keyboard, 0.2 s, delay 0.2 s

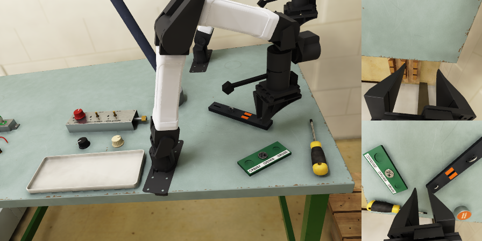R 135 535 662, -2 100 0, -28 -1 96, 26. L 315 484 1091, 2 100 -2, 20 1 98, 75. Camera 598, -10 61 79, 99 17 0

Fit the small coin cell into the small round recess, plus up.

R> d2 f1 w8 i1 q7 l3
